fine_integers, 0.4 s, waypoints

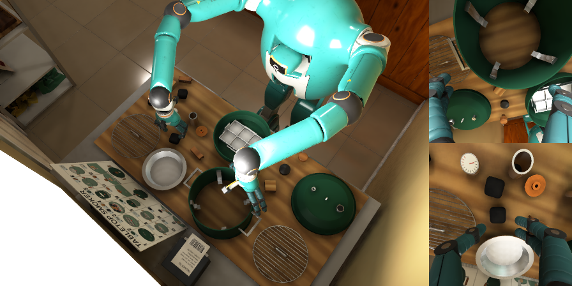R 593 -187 956, 0 1 -100, -38 92 1, 49, tips 0 -34 146, 12 33 146, -12 33 146. L 617 185 1043, -1 1 -100, -33 -94 -1, 126, tips 0 88 137, 12 -87 138, -12 -87 139. Base. Camera 889 370 2087, -29 -32 -90, -65 76 -6
59269,-18733,95577,-6112,30795,106,4915,0,-3368,14561,1151,3257,14623,-1151,3257,14623,61678,18476,104287,-30903,5223,157,12610,0,8823,13689,1151,-8715,13811,-1151,-8684,13867,0,0,0

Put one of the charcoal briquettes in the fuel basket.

59277,-18837,95528,-6130,30776,45,4968,0,-3390,14550,1151,3294,14629,-1151,3295,14629,61688,18367,104309,-30913,5379,18,12610,0,8804,13704,1152,-8667,13868,-1151,-8690,13860,1142,2553,-359
